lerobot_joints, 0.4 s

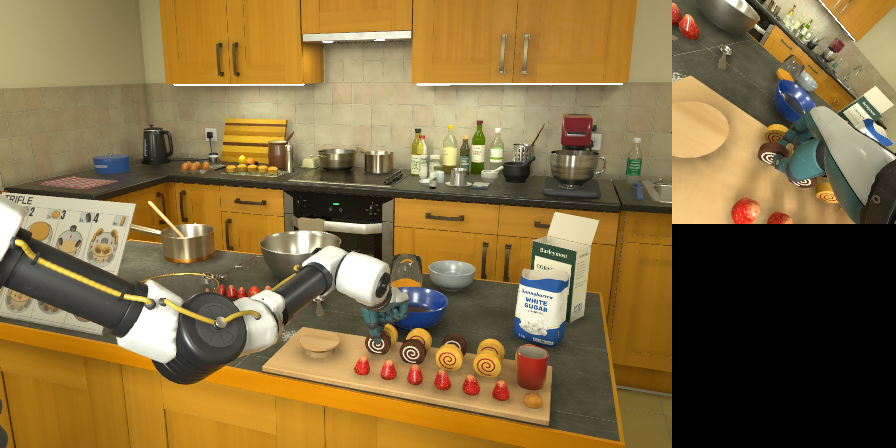R joints 29 44 61 48 -47 -14, 559 -603 61, 22 -4 -97, 96 -17 23, 2, tips 15 35 124, 17 59 125, 7 44 70, -10 40 62, -21 39 55. Torso joints 446. Base. Camera -482 -712 557, 95 18 -25, 18 -98 -1
{"j1.pos": 28.9, "j2.pos": 43.7, "j3.pos": 60.5, "j4.pos": 48.1, "j5.pos": -47.0, "j6.pos": -13.8, "grip.pos": 2, "thumb_x.pos": 15.2, "thumb_y.pos": 34.6, "thumb_z.pos": 123.8, "index_x.pos": 16.5, "index_y.pos": 59.1, "index_z.pos": 124.7, "middle_x.pos": 6.5, "middle_y.pos": 43.9, "middle_z.pos": 70.0, "ring_x.pos": -9.7, "ring_y.pos": 40.1, "ring_z.pos": 61.6, "little_x.pos": -20.7, "little_y.pos": 39.3, "little_z.pos": 55.2, "t1.pos": 445.7, "forward.pos": 0.0, "left.pos": 0.0, "turn_left.pos": 0.0}

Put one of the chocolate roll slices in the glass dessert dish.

{"j1.pos": 26.9, "j2.pos": 43.9, "j3.pos": 76.1, "j4.pos": 42.9, "j5.pos": -55.7, "j6.pos": -3.9, "grip.pos": 0, "thumb_x.pos": 16.1, "thumb_y.pos": 44.4, "thumb_z.pos": 120.9, "index_x.pos": 17.4, "index_y.pos": 50.5, "index_z.pos": 121.9, "middle_x.pos": 6.6, "middle_y.pos": 44.0, "middle_z.pos": 65.6, "ring_x.pos": -9.7, "ring_y.pos": 40.1, "ring_z.pos": 58.7, "little_x.pos": -20.8, "little_y.pos": 39.8, "little_z.pos": 52.3, "t1.pos": 445.7, "forward.pos": 0.1, "left.pos": 0.1, "turn_left.pos": 0.0}
